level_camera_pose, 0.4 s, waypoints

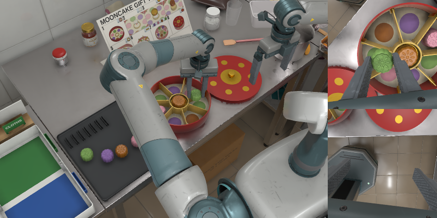R 361 912 842, 0 100 0, 87 0 49, 128. L 118 1046 860, 0 100 -1, -100 0 -3, 42. Camera 1159, 0 80 60, 100 0 0
R590728461500600500587500549128 L530761465500600499400500497042

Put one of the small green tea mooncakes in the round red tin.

R590728460500600500587500549128 L535770471500600501400500499039
